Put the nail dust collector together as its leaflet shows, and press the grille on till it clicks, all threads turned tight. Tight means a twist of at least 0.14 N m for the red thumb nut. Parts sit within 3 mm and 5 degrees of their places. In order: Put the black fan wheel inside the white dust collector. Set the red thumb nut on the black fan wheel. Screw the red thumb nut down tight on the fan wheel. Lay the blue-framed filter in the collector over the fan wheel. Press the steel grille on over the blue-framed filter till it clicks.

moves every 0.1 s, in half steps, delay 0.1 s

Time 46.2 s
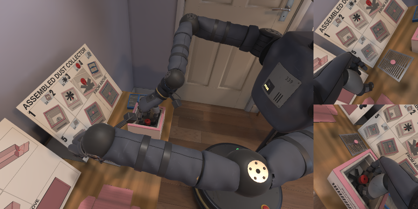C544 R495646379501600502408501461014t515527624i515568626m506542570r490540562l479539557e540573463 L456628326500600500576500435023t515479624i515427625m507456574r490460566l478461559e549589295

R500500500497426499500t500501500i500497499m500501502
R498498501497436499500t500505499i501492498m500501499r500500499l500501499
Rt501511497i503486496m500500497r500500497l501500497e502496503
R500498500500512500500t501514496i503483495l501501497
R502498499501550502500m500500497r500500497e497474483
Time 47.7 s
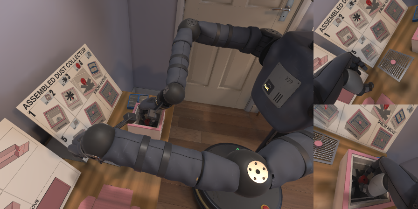C544 R494646379501600499432501573009t516530624i516565625m506544563r490541557l478541552e534574432 L456628326500600500576500435023t515479624i515427625m507456574r490460566l478461559e549589295

R503498501502530499500t500503499i500497499r501500500
R501500502500482500500t500501500i500500501m500500501r501500501l500499500
R501498502500438500500t500499500i500501500e501474544
R501498502500408500500t500497500i501502500
R501500502500392500500t499496500i500503499e508472586
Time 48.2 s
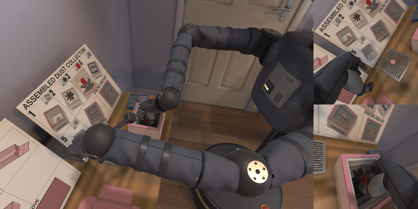C544 R495646379501600500427500568012t517529624i515567626m506544564r491542557l478541551e535572437 L456628326500600500576500435023t515479624i515427625m507456574r490460566l478461559e549589295

R500500500500388500500t499495500i500504500m500499503r499499502l501500501
R500498500498390501500i500503500m500499506r499499504l501499505e519488596
R500498500497390499500m500499507
R501498502499398498500t499499500m500500506l500499503e523496575
R500500500498410501500m500500504r500500502l500500502e519486550
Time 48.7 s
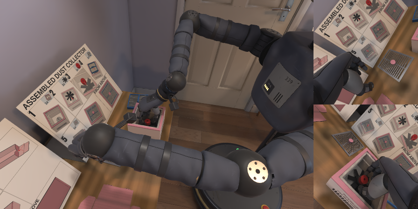C544 R495646379501600501402501483018t516523624i516571625m506543569r490540561l479540555e538570457 L456628326500600500576500435023t515479624i515427625m507456574r490460566l478461559e549589295

R500500500498420501500t499501500i499499500m500500503r500500505l500500504e514478527
R500498500499430498500t499504500i499496500
R497498499497440499500t500504500i500495500
R497498499498460501500t500504500i500495500
Rt500503501i500495500
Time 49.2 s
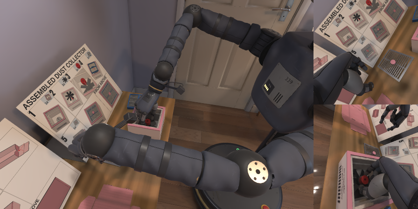C544 R495646379500600501440501420014t515527624i515568625m506543574r490540566l478539560e541568465 L456628326500600500576500435023t515479624i515427625m507456574r490460566l478461559e549589295

R500500500500496500500t500503501
Rt500501500i500496499
R501500502t501506498i502491498m500500498r500500497l501500498
Rm500500497
R501500502500516500500t501508497i502490497m500500497r500500497l501500497
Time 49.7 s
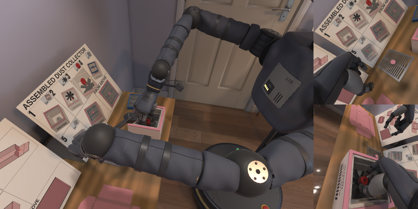C544 R495646379500600501443501418010t515529624i515565626m507543573r490541565l479539559e541569465 L456628326500600500576500435023t515479624i515427625m507456574r490460566l478461559e549589295

R501500502500540500500t501509497i501488496m500500497r500500497
R503500501502560499500t501511497i501486496m500500497l501500498e496496490
R501500502500574500500t501512497i501484495m500500497r500500497l500500498e491532494
R501500502501586502500i502483495m500500497l500500498
R499500503501598502500t502512496m500500497r500501497l500500498
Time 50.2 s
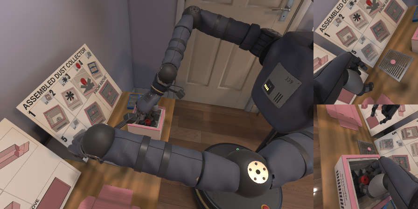C544 R495646379501600500412501453009t515530624i515565625m507543568r490540561l479540555e539571462 L456628326500600500576500435023t515479624i515427625m507456574r490460566l478461559e549589295

R501500502500606500500t501512496m500500497l500501498
R501500502502610499500m500500497r500501497l500501498e478510415
R501500502502612499500m500501498l500501498
R503498501503612501500
R504498502502604499500t498508498i502490497m500501499r500501499l500501499e493512413
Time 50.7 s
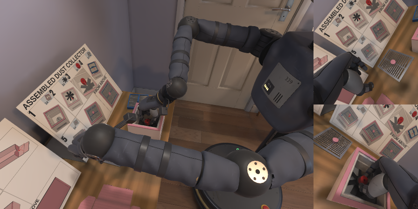C544 R494646379501600499413501549009t517529624i515564625m507544564r490541557l478541552e535576440 L456628326500600500576500435023t515479624i515427625m507456574r490460566l478461559e549589295

R504500502502584499500t498510497i502488496m500501499l500501499
R503498501502554499500t498508498i501491497
R503498501500506500500t500503499i500498499
R503498501500460500500t501500500i500501500m500499501r500499500l500499501e501482528
R504498502500422500500t501498500i500502500
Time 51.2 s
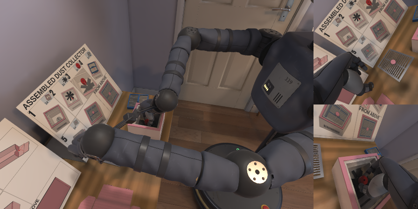C544 R494646379501600500443501582011t517529624i515565625m507545563r490542556l478542551e534576432 L455628326500600500576500435023t515479624i515427625m507456574r490460566l478461559e549589295

R501498502500400500500t500496500i500503500e506472578
R500500500500390500500i500503500
R500500500500390500500e517480593
R500500500497390499500i500502500m500500502r500500502l501500501
R500498500497394499500t498503501i500496500m499500510r500499510l501498508e523496584
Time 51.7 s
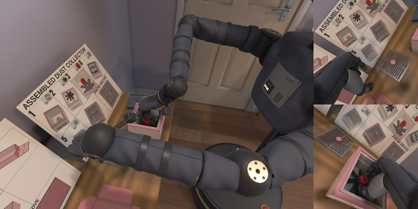C544 R495646379501600501400501502016t517525624i515569625m507544564r490541557l478541552e537571455 L456628326500600500576500435023t515479624i515427625m507456574r490460566l478461559e549589295

R501498502498406501500i500496500
R500500500500416500500e517482539
R502500499499426498500i500498500
R500498500497436499500t500505498i501493498m500500499r500500499l500501499
R498498501498456501500t501511497i502487497m500500497r500500497l501500497e503496505
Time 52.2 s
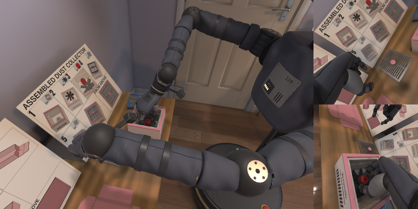C544 R495646379501600501429501429013t515528625i515568626m506544573r490540566l479539560e541569465 L456628326500600500576500435023t515479624i515427625m507456574r490460566l478461559e549589295

R498500501498498501500t501515495i502483495l501500497
R502498499500540500500t501512496m500500497r500500497l501501497e498494492
R503500501502568499500t501514496i502484495m500500497r500500497l501501497e493512488
R501498502500580500500m500500497r500500497
R499498503501592502500m500500497r500500497l500500498
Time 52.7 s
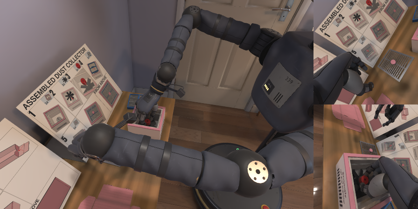C544 R495646379501600501415501447008t514532623i515566625m506544569r490540562l479540555e540569462 L456628326500600500576500435023t515479624i515427625m507456574r490460566l478461559e549589295

R498500501501604502500m500500497r500500497l500500498
R500498500501610502500e478506418
R501498502500610500500m500500497r500501498l500501498
R499498503502610499500e485514406
R501498502502610499500
